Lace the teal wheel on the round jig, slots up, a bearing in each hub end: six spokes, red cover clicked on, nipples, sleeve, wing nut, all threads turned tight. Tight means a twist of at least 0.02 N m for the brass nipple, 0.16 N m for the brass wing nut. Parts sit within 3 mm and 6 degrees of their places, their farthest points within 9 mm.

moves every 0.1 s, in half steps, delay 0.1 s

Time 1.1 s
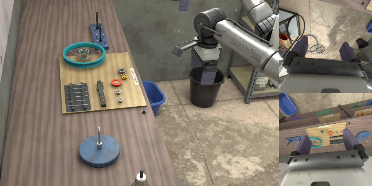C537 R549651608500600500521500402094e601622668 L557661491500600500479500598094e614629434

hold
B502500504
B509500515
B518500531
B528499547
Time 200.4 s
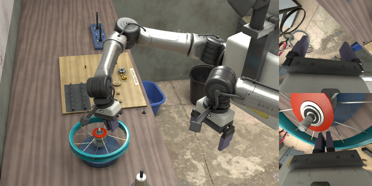C537 R486728498510599505420505560008e496665572 L557677436500600500436500577094e635645412

R495494505563524583500e541438378
R495494505550520568492
R496496503530512541500
hold
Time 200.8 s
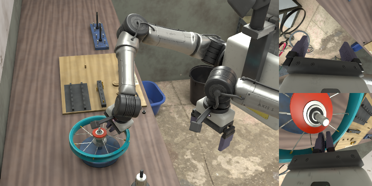C537 R484728499462580547446440559004e503656552 L558677435500600500436500577094e635645412

hold
R500500500497498493500
R504504497472488463500
R506506497448480431500
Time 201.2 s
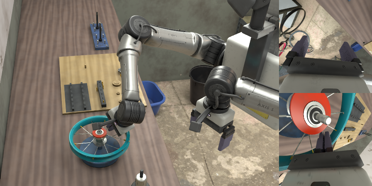C537 R485728498468586541439449561002e501657556 L558677435500600500436500577094e635645412

R506504499432474411500
R506502497429472406500
R509500494426472404500e475588592
R507498495429474410510
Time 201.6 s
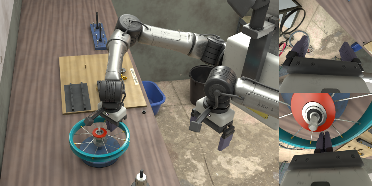C537 R486728498519598500419516556002e494672579 L557677436500600500436500577094e635645412

R504496497449482435507
R500498500474492468500
R500502500503502504500
R498502500525510532500
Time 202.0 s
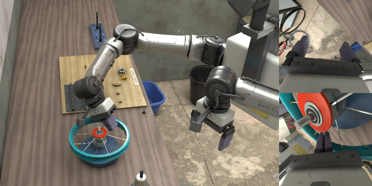C537 R486727498554581476428559537006e493680583 L557677436500600500436500577094e635645412

R498502500548518560500
R494502503563524582500
R493500503571526594500e527404407
R491498506571528594500e536414383
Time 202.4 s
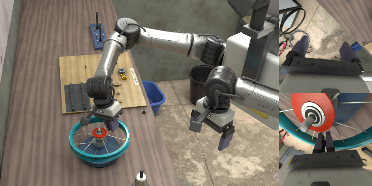C537 R486728498510599505420505560008e496665572 L557677436500600500436500577094e635645412

R493496505561524584500e541438378
R494496503550518568492
R498496502530510541500
hold
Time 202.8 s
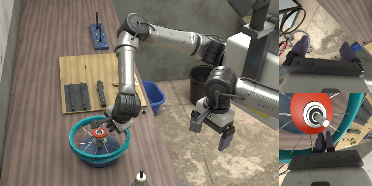C537 R484728499463581545444442559007e503656552 L558677436500600500436500577094e635645412

R498500502502502502500
R500502502497500493500
R504504497474490462500
R506504497447480429500
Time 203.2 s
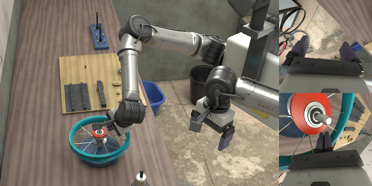C537 R485728499468585541440448561002e501657555 L558677435500600500436500577094e635645412

R504504499431474409500
R506502497427472406500
R509502494426472404500
R509498494429474410510
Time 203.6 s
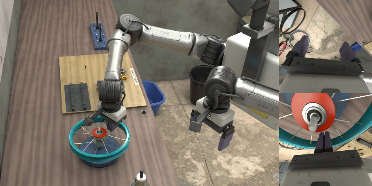C537 R486728498519598499419516556002e494672579 L557677436500600500436500577094e635645412

R504498497449482437507e493566536
R502498500473492467500
R502498500489498486500
hold
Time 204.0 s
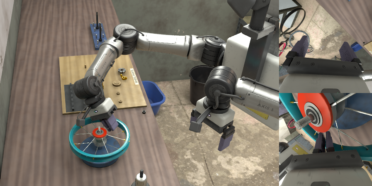C537 R487727497555580476429560536008e493681584 L557677436500600500436500577094e635645412

hold
hold
R500502500
hold
hold
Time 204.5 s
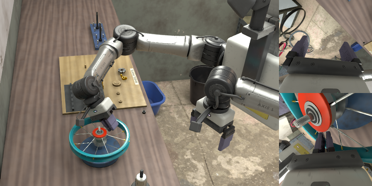C537 R487727497556579475430561536008e493682584 L557677436500600500436500577094e635645412

hold
R498502500524508528500
R496504503546516560500
R494500501563522582500
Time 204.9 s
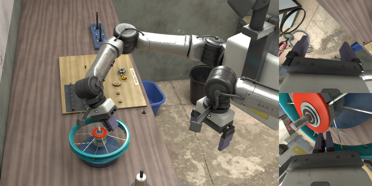C537 R486728498538591486422540548008e493675581 L557677436500600500436500577094e635645412

R493500503568526589500
R493498503567526591500
R493496505563524585500e539428385
R495494505552520569500
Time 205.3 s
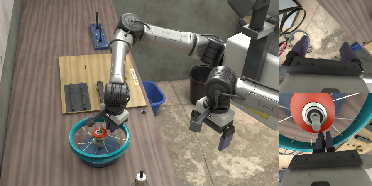C537 R485728499480593530431465563008e499659562 L557677436500600500436500577094e635645412

R496494503539514552492
R496498503522508530500
hold
hold
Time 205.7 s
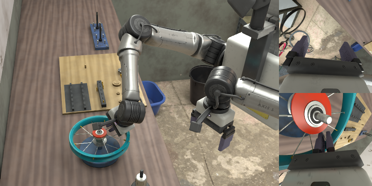C537 R484727499461579547447439559003e503656551 L557677436500600500436500577094e635645412

R500500500
hold
R502502500497498493500
R502504500474490462500
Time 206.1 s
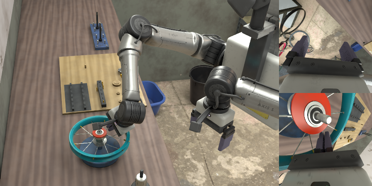C537 R484727499462580547446440559002e503656551 L558677436500600500436500577094e635645412

R504506497447480429500
R506504497431474409500
R507502495427472406500
R509500494426472404500
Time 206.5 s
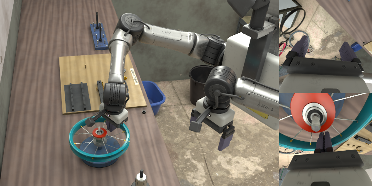C537 R486728498519598499419516556002e495667575 L557677436500600500436500577094e635645412

R507498495429474410510e482596563
R504496497449484437507e493564536
R502498500475492468500
R500502500503502504500
